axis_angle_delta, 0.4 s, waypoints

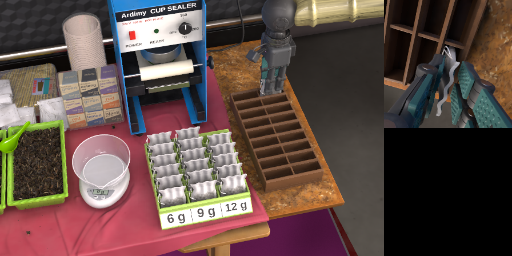R 669 -533 74, 1 0 -100, 68 -73 1, 20. Base. Camera 235 641 1274, 34 -58 -74, -87 -48 -2

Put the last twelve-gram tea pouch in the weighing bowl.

position: 0.0 0.0 0.0; rotation: -0.98 -0.19 0.01 0.4; gripper: 0.7
base: 0.0 0.0 0.0
